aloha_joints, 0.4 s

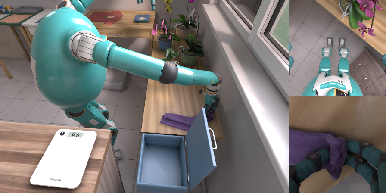R joints 72 60 -76 45 89 -66 -8, 566 -515 739, 2 -13 -99, 99 17 0, 19, tips 0 -20 145, 12 19 147, -12 14 147. L joints 129 35 -62 72 -68 113 -16, 439 -9 1220, 0 0 -100, 0 -100 0, 126, tips 0 75 145, 12 -74 147, -12 -74 147. Torso joints 454. Base. Camera -74 -920 1505, 35 64 -69, 87 -49 -1
[2.256, 0.611, -1.090, 1.263, -1.188, 1.974, -0.284, 1.00, 0.000, 0.075, 0.145, 0.012, -0.074, 0.147, -0.012, -0.074, 0.147, 1.264, 1.047, -1.327, 0.777, 1.560, -1.145, -0.138, 0.15, 0.000, -0.020, 0.145, 0.012, 0.019, 0.147, -0.012, 0.014, 0.147, 0.454, 0.000, 0.000, 0.000]

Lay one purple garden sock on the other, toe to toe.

[2.259, 0.607, -1.090, 1.256, -1.189, 1.975, -0.287, 1.00, 0.000, 0.075, 0.145, 0.012, -0.074, 0.147, -0.012, -0.074, 0.147, 1.249, 1.067, -1.327, 0.815, 1.556, -1.133, -0.122, 0.05, 0.000, -0.013, 0.146, 0.012, 0.013, 0.147, -0.012, 0.005, 0.147, 0.454, 0.000, 0.000, 0.000]
